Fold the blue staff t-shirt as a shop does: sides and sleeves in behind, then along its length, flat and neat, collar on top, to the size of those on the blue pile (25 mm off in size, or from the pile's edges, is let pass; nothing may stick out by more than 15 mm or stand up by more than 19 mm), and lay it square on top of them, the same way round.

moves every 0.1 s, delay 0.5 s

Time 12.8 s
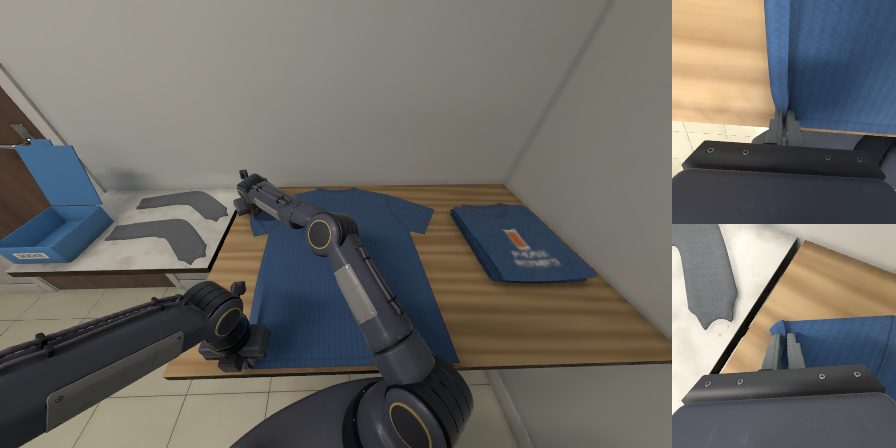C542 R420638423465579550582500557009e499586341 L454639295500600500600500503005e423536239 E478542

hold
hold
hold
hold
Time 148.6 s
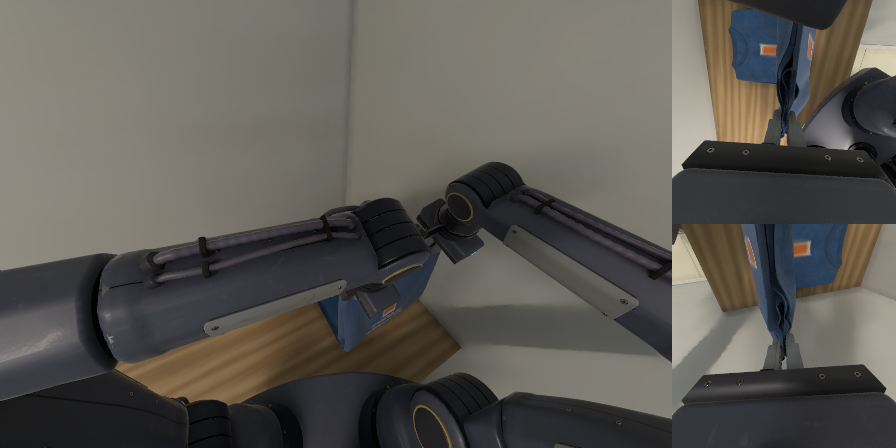C545 R555601335509593535451474583006e581541242 L510601308494596527549526417008e442532259 E494545

hold
hold
hold
hold
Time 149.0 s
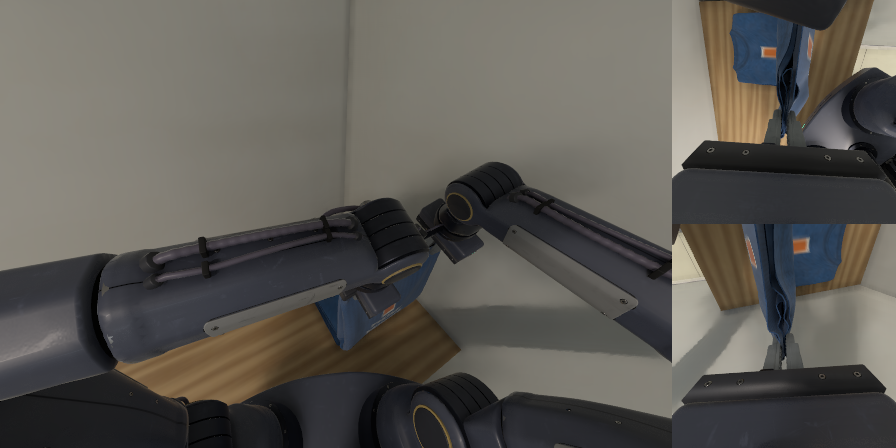C545 R555601335509593535451474583006e582541244 L510601308495596527549526417008e442532261 E494545

hold
hold
hold
hold
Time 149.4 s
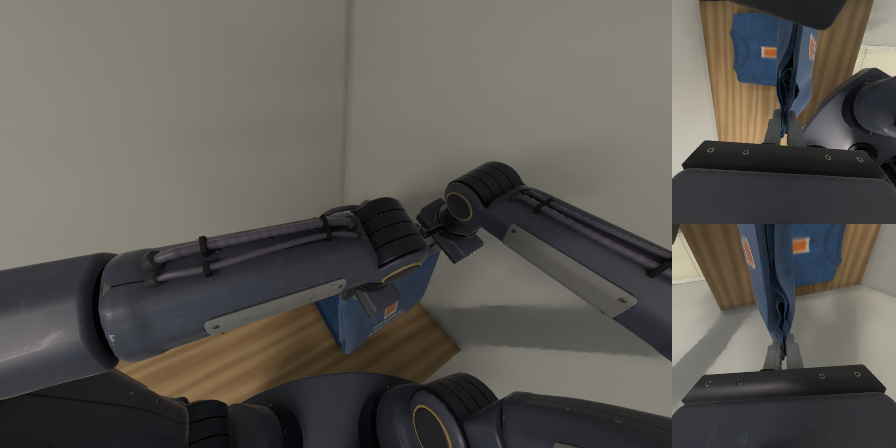C545 R555601335509593535451474583006e581541244 L510601308495596527549526417008e442532261 E494545

R500501501 L500501501
R501503504499500499500 L502504503499500500500
R502505506 L503506505499500499500
R502506507499500499500 L502506507499499499500
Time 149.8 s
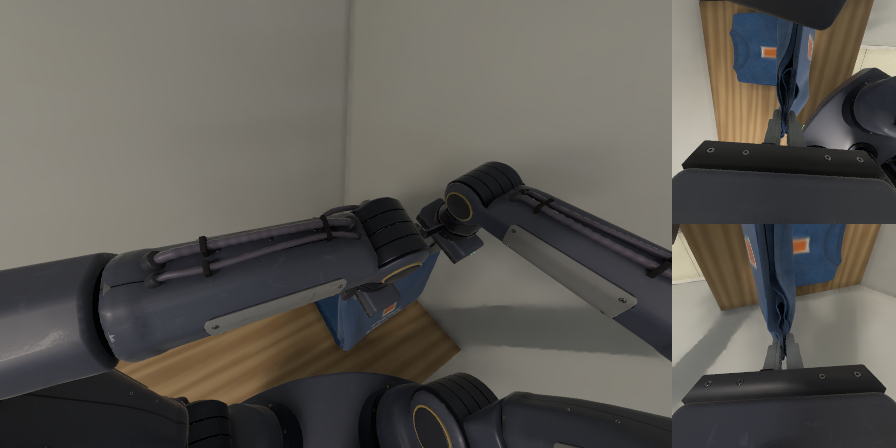C545 R555601335509593535451474583006e581541244 L510601308495596527549526417008e442532261 E494545

R501507506499500499500 L501506506498499499500
R500507506499500499500 L500507506
R498508506498500499500 L498509506499500499500
R496509506498500499500 L496510506498500499500
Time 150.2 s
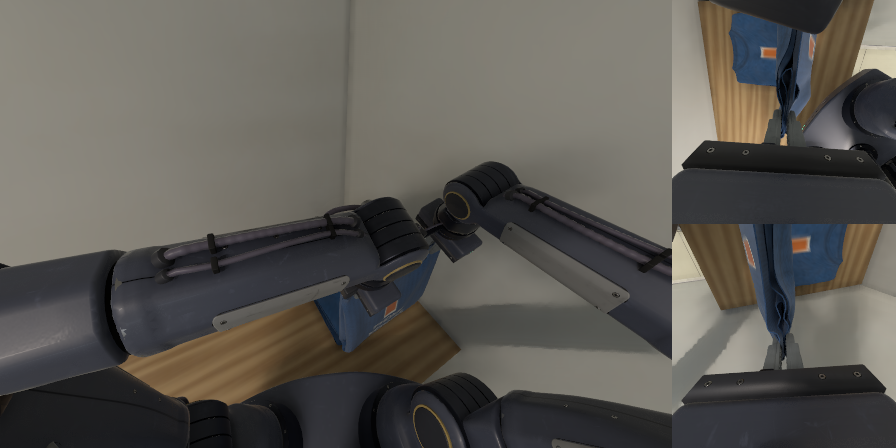C545 R556602337510594534450475583006e581540245 L511602310495596526549525417008e443532262 E494545

R494511507498500499500 L495511506498500499500
R494511507498500498500 L494511507498500499500
R494511507 L494511507498500498500
R494511507499500499500 L494511508498500498500
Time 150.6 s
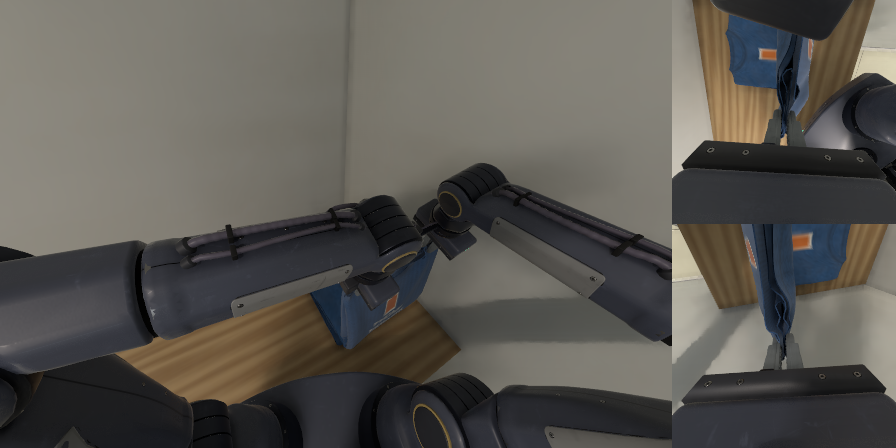C545 R556605339511594532450477583006e580539249 L511605312496597524550523417008e445533264 E494545

R494511508498500499500 L493511508498500499500
R494510509498500498500 L493511508498500499500
R493510509498500498500 L493511509498500498500
R493510509498500499500 L493511510498500498500
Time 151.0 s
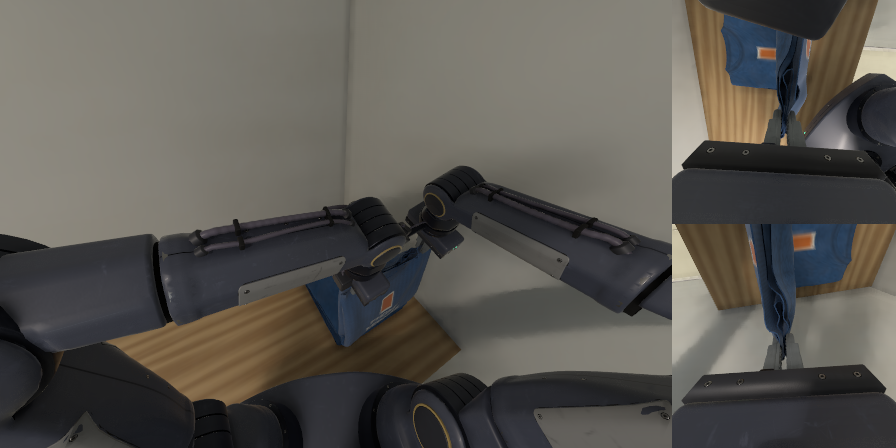C545 R554611343513595529449481584006e579538256 L509610316497598521551519416008e446533266 E494545

R493510509498500499500 L493510509498500499500
R493510509498500498500 L493509509498500499500
R493509509498500498500 L493509509498500499500
R493508509 L493509509498500498500
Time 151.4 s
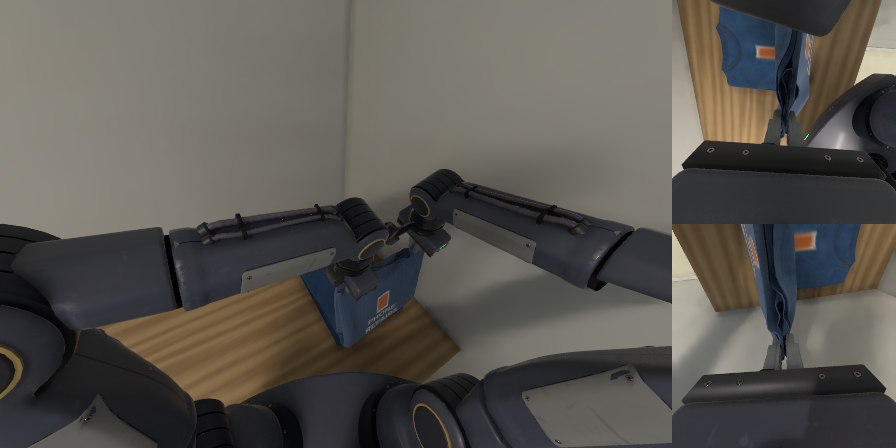C545 R552616347515595526449485585006e577537264 L507616320499598517551515415007e445533268 E494545

R494507509499500499500 L494508509
R494507508498500499500 L493507508499500499500
R494507508498500499500 L494507508498500499500
R495506508499500499500 L494506508
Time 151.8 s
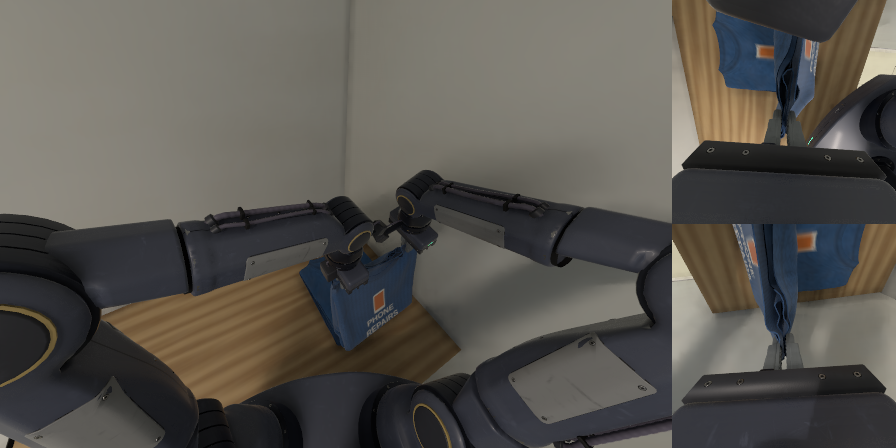C545 R549620351516596523449488585006e574537272 L505620324501599515551512415007e445534271 E494545

R495504507499500499500 L495505507499500499500
R495504505499500499500 L495504506499500499500
R496503505499500499500 L496503505
R497503504499500499500 L497502504499500499500
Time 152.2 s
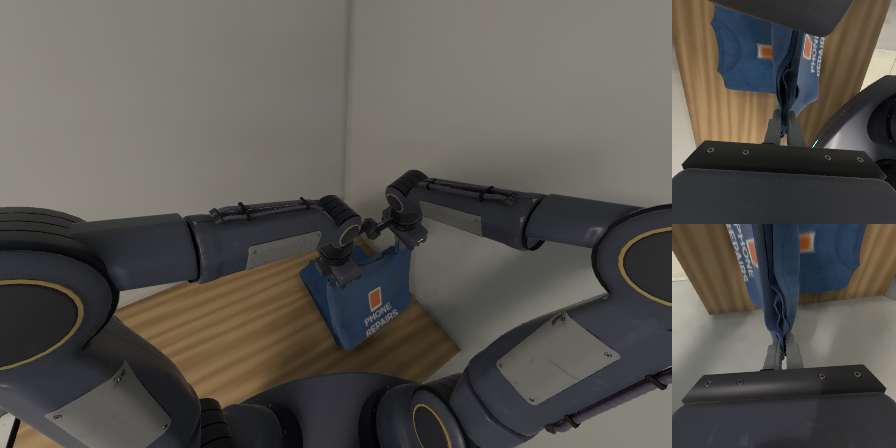C545 R547624355518596521449491585006e572537280 L502624328503599512552509415007e446535274 E494545

R498501502 L498501502
hold
hold
hold
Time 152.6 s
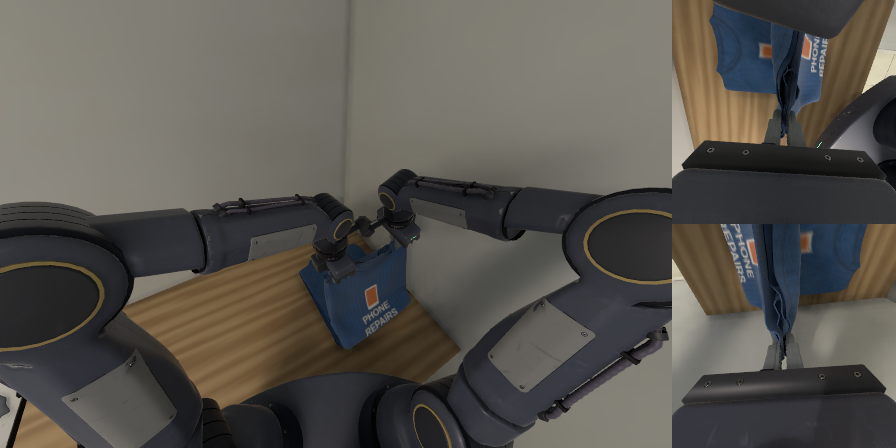C545 R545626359519596519448493585006e570538286 L500626332504599510552506415007e446536277 E494545

hold
hold
hold
hold
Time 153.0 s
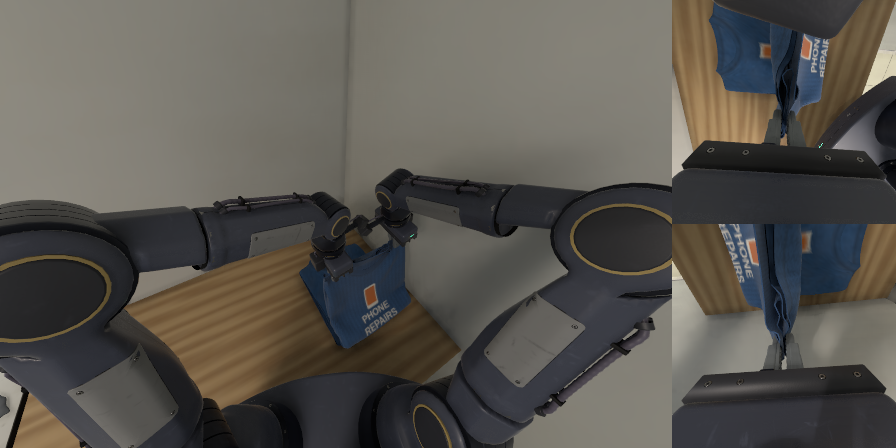C545 R544627360520596518448495585006e569539288 L499627333505600509552505415007e445536278 E494545

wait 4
R498501502 L497501502
R496502506499500499500 L495502506
R494503508 L494502509499500500500
R494504509499500499500 L493503510498500500500
R493504510499500499500 L493504511498500500500
R492505511499500499500 L492505512498500500500
R492506512499500499500 L492507513
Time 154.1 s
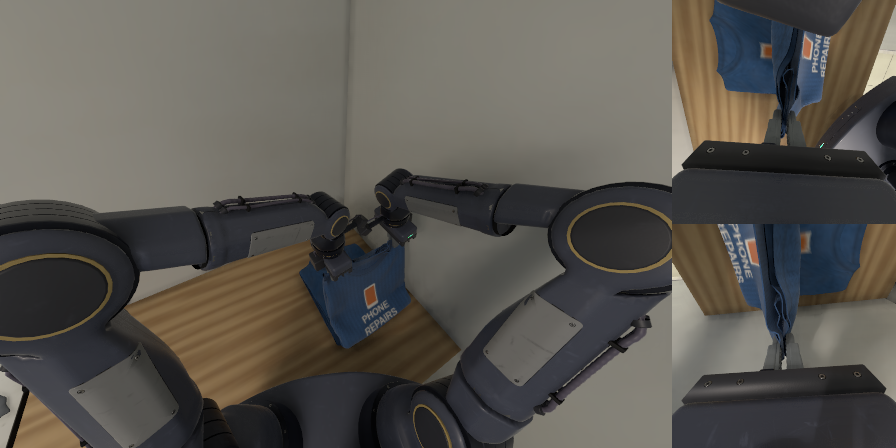C545 R544627361519596518448495585006e569539289 L499627334505600509552505415007e445536278 E494545

R492508513499500499500 L491508514498500500500
R492509513498500499500 L491508514498500500500
R491509513498500499500 L491509514498500500500
R491510513498500499500 L491510513498500500500
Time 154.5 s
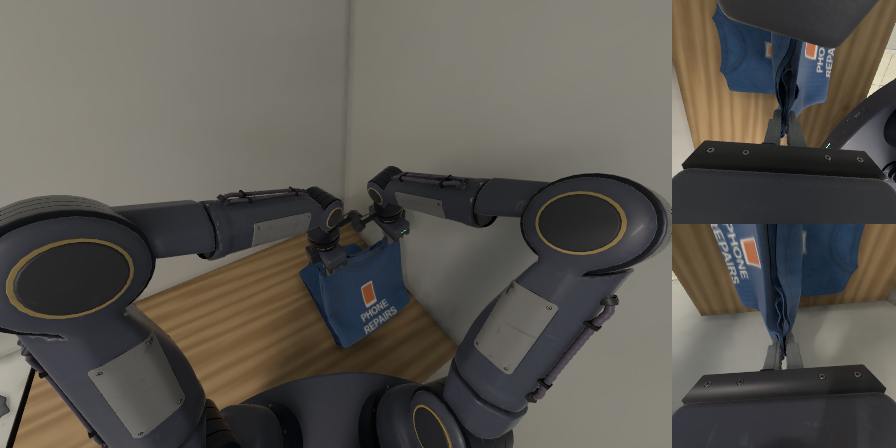C545 R541630366521597516448497586006e566541294 L496629339505600506552503414007e446538282 E494545

R492511512499500499500 L491510512498500499500
R493511511499500499500 L491511512
R493511511499500498500 L492512512499500499500
R493511510499500498500 L493512511499500499500
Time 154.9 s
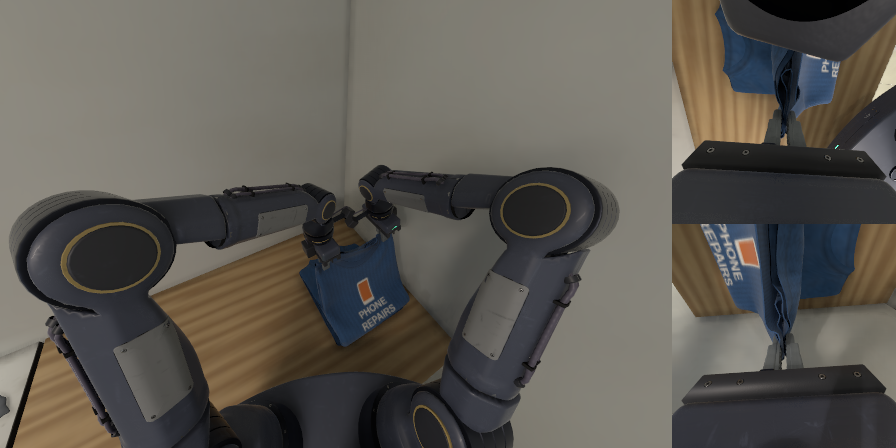C545 R537634372522597513448500586006e562544302 L492633346505600503552500414007e446540287 E494545

R494511509499500499500 L494512510499500499500
R495511508499500499500 L495511508499500499500
R496510506499500499500 L495510507499500499500
R496508505 L496509506499500499500
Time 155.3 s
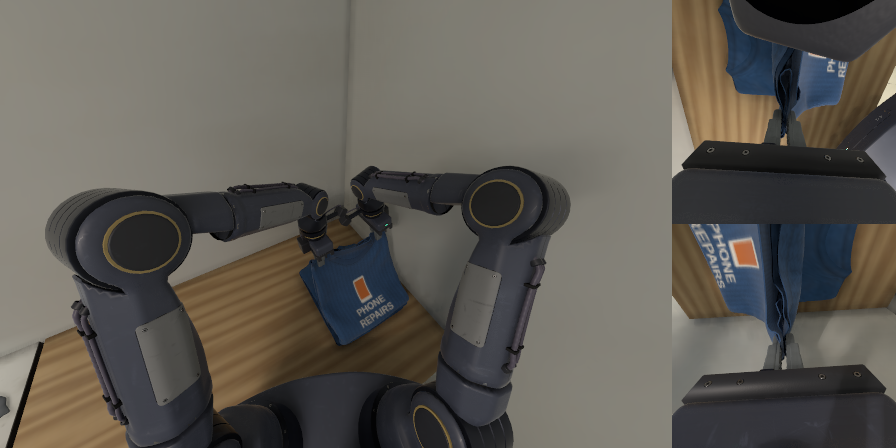C545 R535638377523597511448503586006e558548310 L489637351506600500552497414007e446543293 E494545

R497506504499500500500 L496508504
R499503502 L498504501
L499500500500500500500
R500499499 L500499499
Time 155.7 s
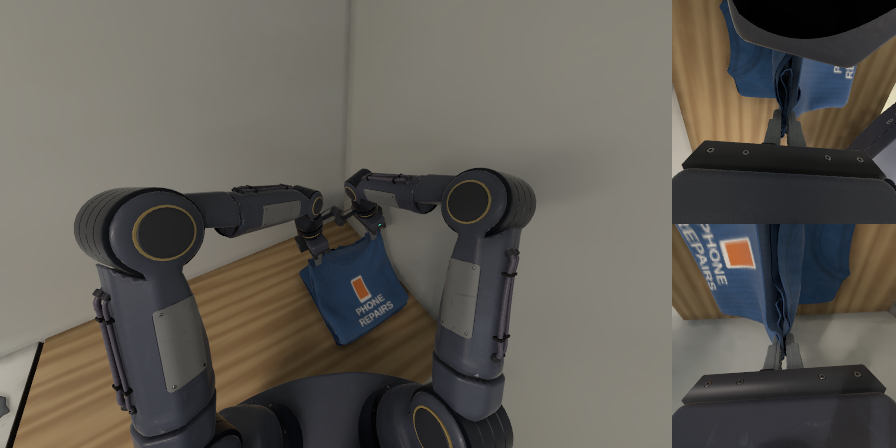C545 R532644382525596509449506586006e555552316 L486643356507600498552494415007e446546298 E494545

hold
hold
hold
hold
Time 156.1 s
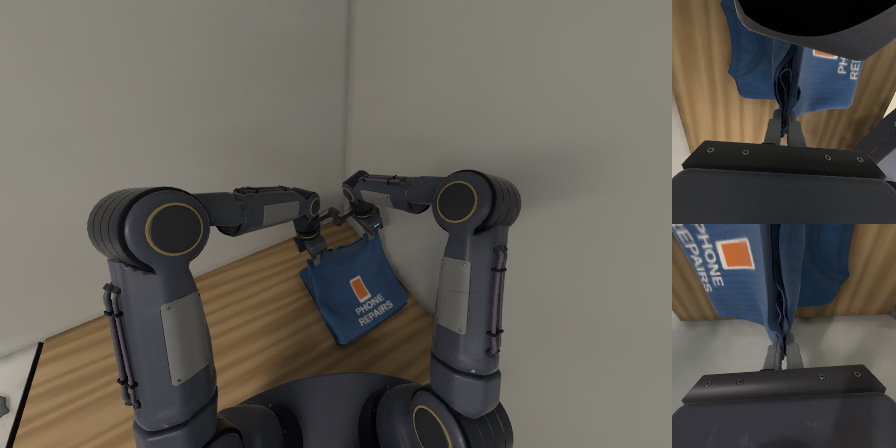C545 R531646383526596507449507585006e553555319 L485646358508600497552493415007e446548301 E494545

R498502500 L498502500
R497505503 L497505502499500500500
R496506505499500499500 L496507504
R496507505 L496507505499500500500
R495508506499500500500 L496508505499500500500
R495510506499500500500 L496510505499500501500
R495511507 L495511506498500501500
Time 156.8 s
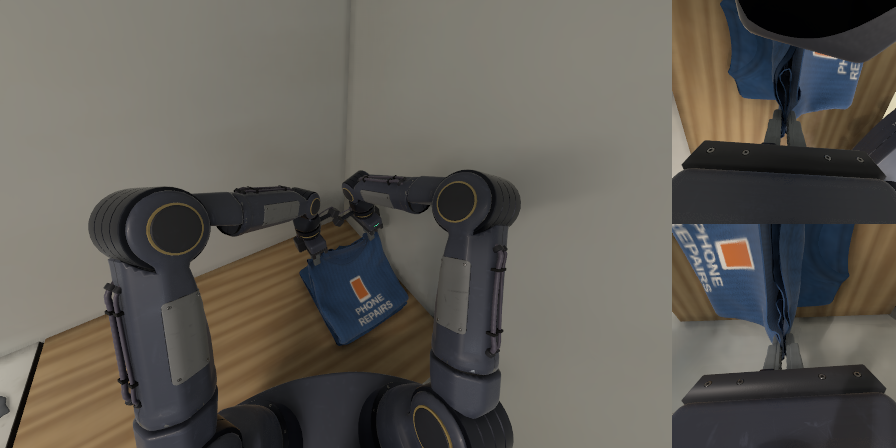C545 R531647384525596508449507585006e553555319 L485647358508600497551493415007e446549301 E494545

R495511508499500499500 L495511507
R494512508 L494512507499500500500
R494513508499500500500 L494513508499500500500
R494513508499500500500 L494514508498500500500
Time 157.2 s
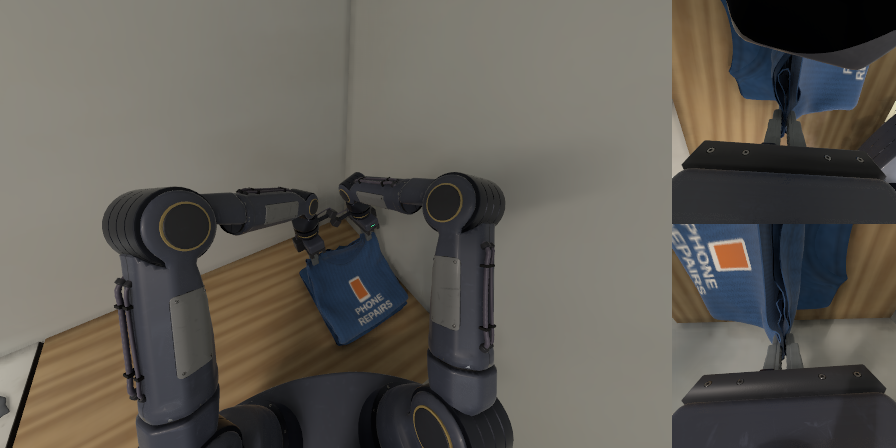C545 R529650386526596506449508585006e550558322 L484650360508600495552492415007e446551304 E494545

R494514509 L494515508498501501500
R493515509499500499500 L494515508498501500500
R494515509498500499500 L494515508
R494515508 L494515508499500499500
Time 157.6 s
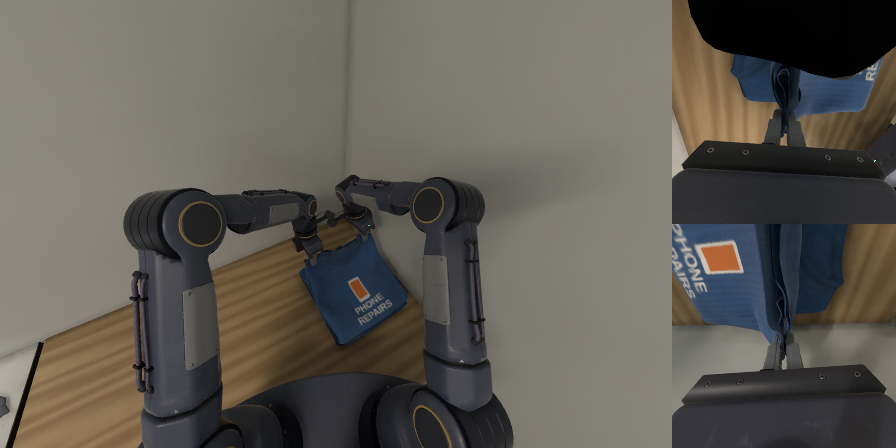C545 R526656390527596504449510585006e547564327 L481656364507599493552490415007e447555309 E494545

R494516508499500499500 L494515509
R494515509499500499500 L494515508499500499500
R494515508499500499500 L494516508498500499500
R495515507499500499500 L494515508
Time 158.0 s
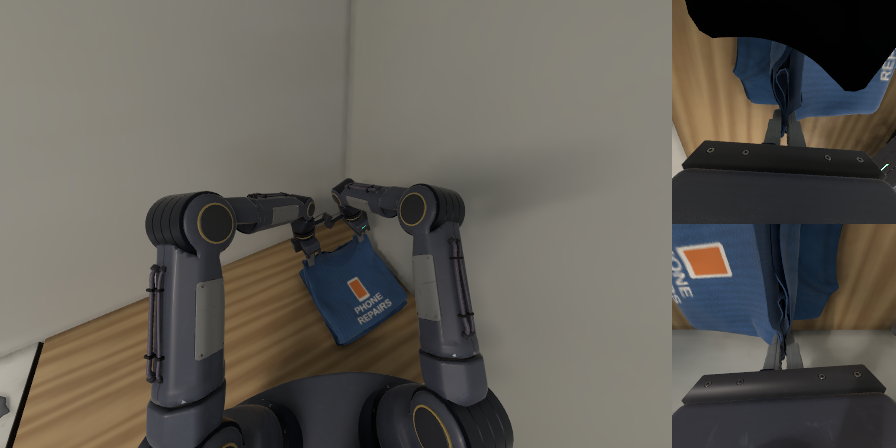C545 R524662394527596503449512585006e544571332 L479662368507599489551487415007e447561314 E494545

R496514507499500499500 L495514507499500499500
R496513506499500499500 L496514506499500499500
R496513505499500499500 L496513506499500499500
R496512505499500499500 L496512505
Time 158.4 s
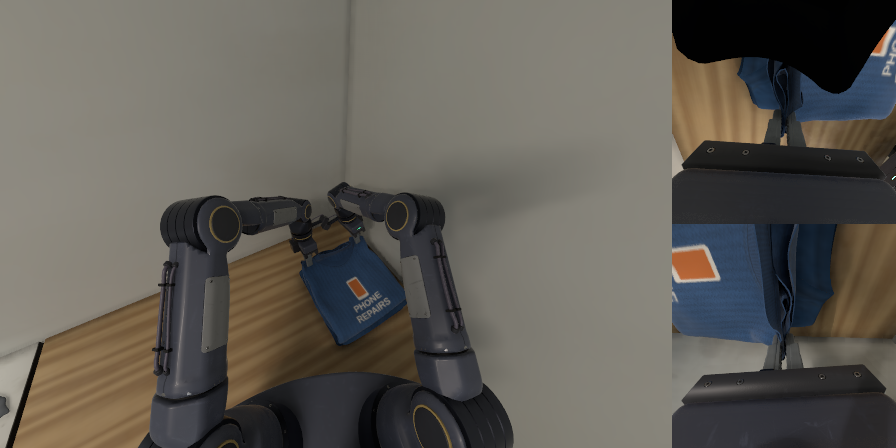C545 R521669398528596500449515585006e539579336 L476669372508599488551485415007e446567319 E494545

R497511505499500499500 L496511504499500500500
R498510503499500499500 L497510504499500500500
R498510503 L498510503499500499500
R498508502499500500500 L498508502
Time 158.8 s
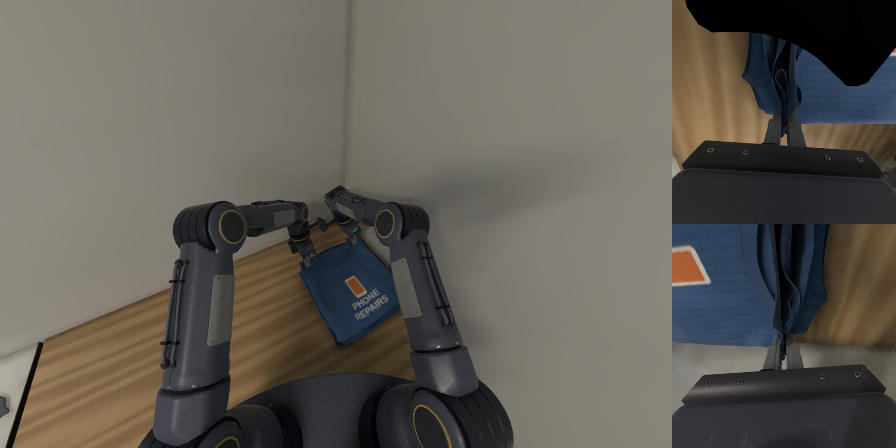C545 R519676402529596498449517584006e536587339 L474676375509598485551482416008e446574323 E494545

R499506501 L498506502
R499504500 L499503501500500500500
R500502500
L500500499
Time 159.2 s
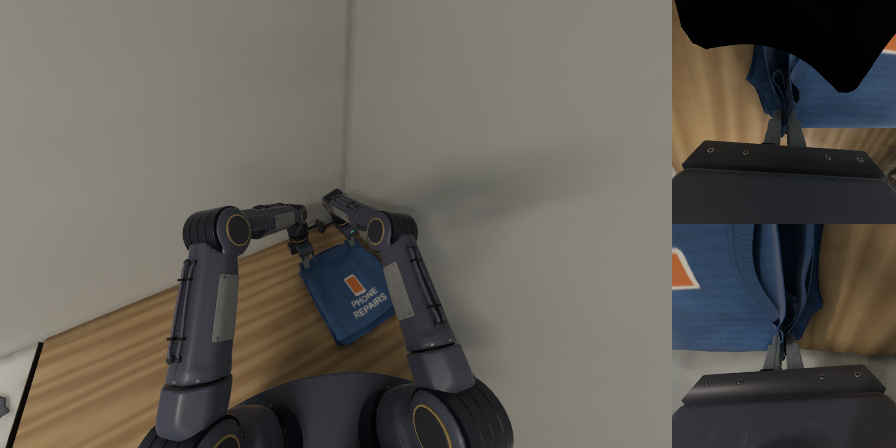C545 R518681404531595496450520584006e532595341 L473681378510598483550480416008e445579326 E494545

hold
hold
hold
R500500500501500501505 L499500500501500501496
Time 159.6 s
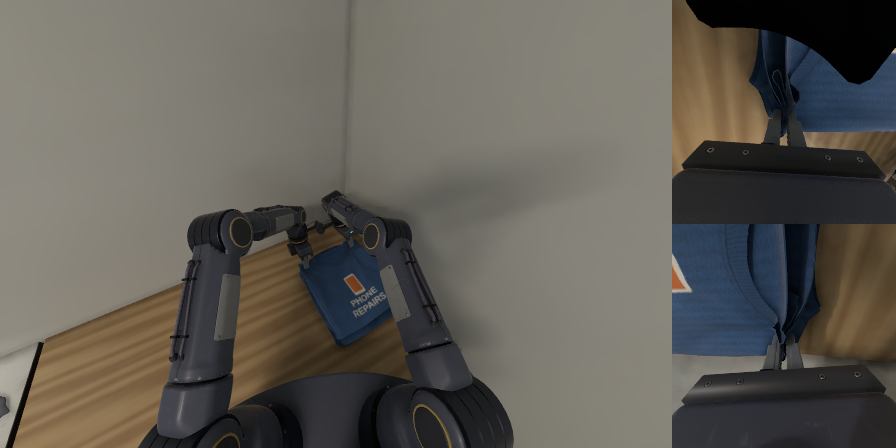C545 R517684405531595495450521584006e531600342 L472684379511598482550479416008e445582328 E494545

R499500500503500501509 L498500501502500502507
R498500501504500502500 L498499501503500502500
R498499502504500502516 L498499501504500502514
R498499502504500502500 L498499502504500502500
R498499501503500502509 L498499502503500502510
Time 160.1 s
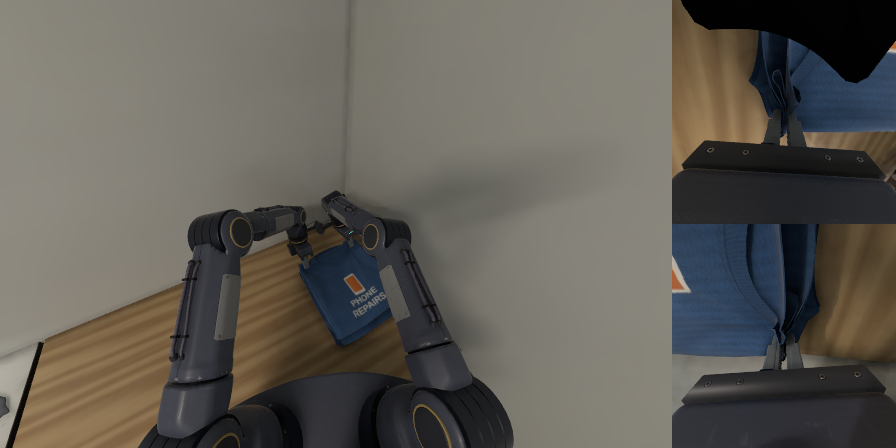C545 R517684405531595495450521584006e531600342 L472684379511598482550479416008e445582328 E494545

R498498501503500502500 L498499502503500502500
R498498502504500502508 L498499502504500502508
R498498502504500502500 L498498502504500502500
R497498502503500502500 L498498502503500502500
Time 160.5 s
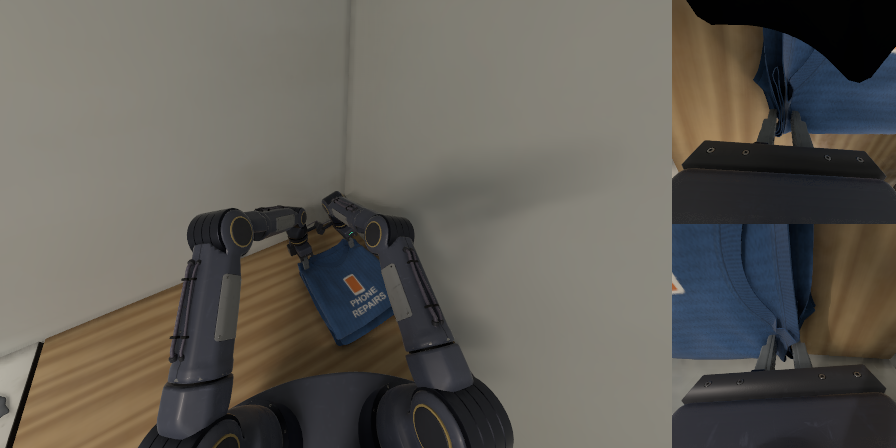C545 R516684406529596500449515585022e532598341 L471684380508599487551485415023e446581327 E494545

R497497504503500502500 L498498503503500502500
R498497504503500502504 L497497504503500502504
R498496504503500502500 L496496504503500501500
R497495504503500501500 L497495504503500501500
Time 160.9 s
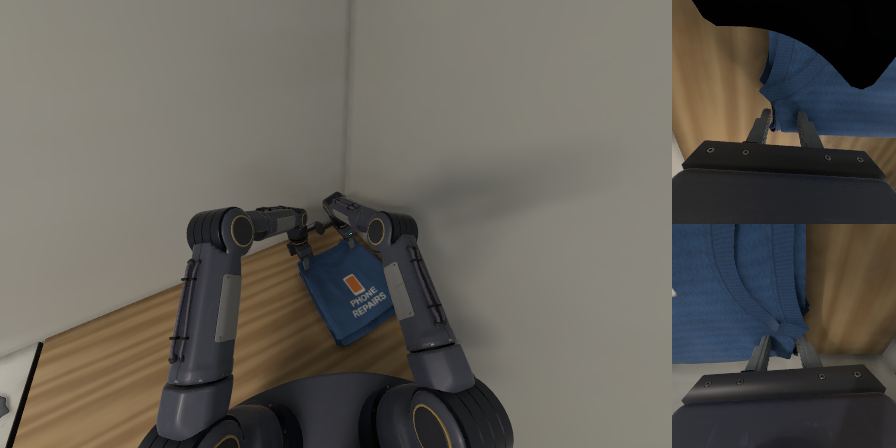C545 R515684408526597505449510585038e533595341 L470684381505600492551490415038e447579326 E494545

R497494503503500501500 L497494503503500502500
R498493502503500502504 L498493502502500502504
R499492500502500502500 L499492500502500502500
R499490499503500502500 L499490499503500502500
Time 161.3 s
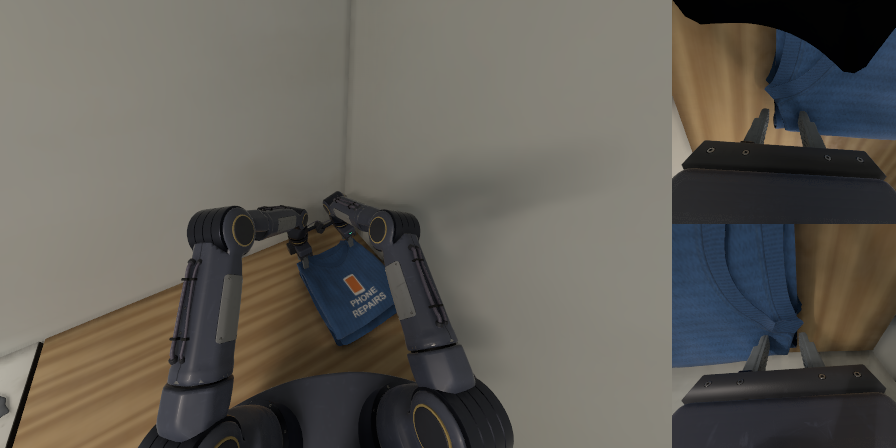C545 R514683410523597509449504586042e534593341 L469683383502600496551495414042e448578325 E494545

R499487498503499502500 L498487497504500502500
R500483497503499502500 L496484496503500502500e504486491
R500482496503500502500 L496482495503500502500
R500480495503501502504 L497480493503500501504
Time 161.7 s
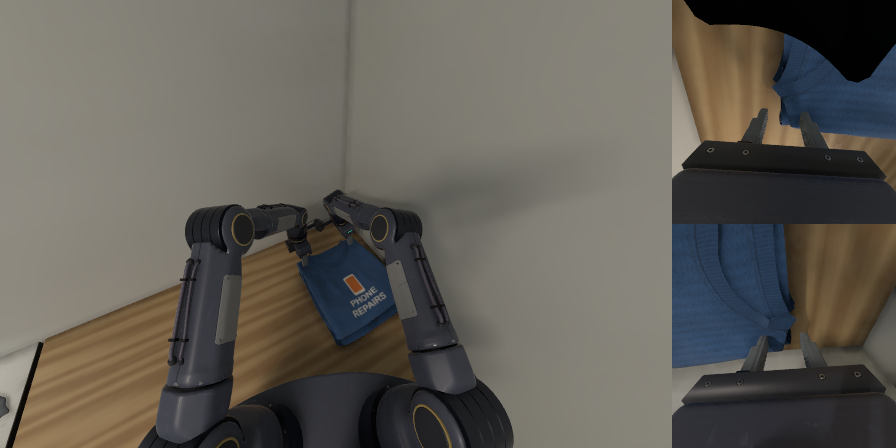C545 R513680411521597513449500586046e534591340 L468681385500600500552500414046e448576325 E494545

R500478494503500501500 L497478491503500501500
R500477494503500501500 L496478491503500502500
R501485495 L498486494
L499495498
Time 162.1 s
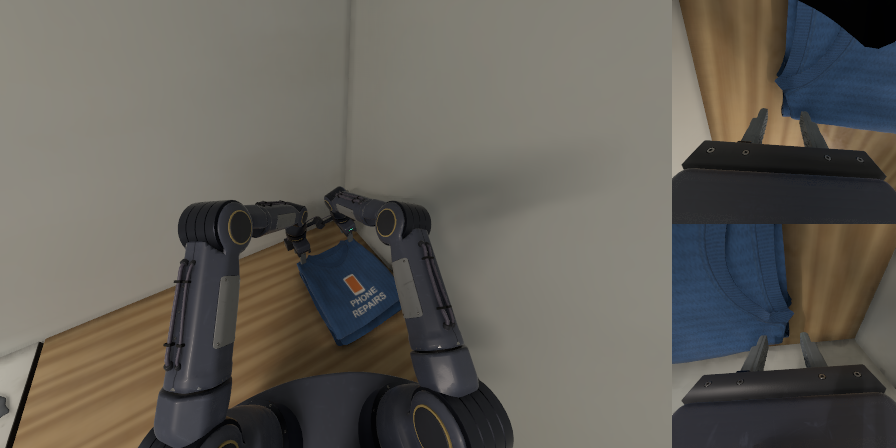C545 R513675411518597517448494585046e537585338 L467675384497600504551505414046e449570321 E494545

hold
hold
hold
hold
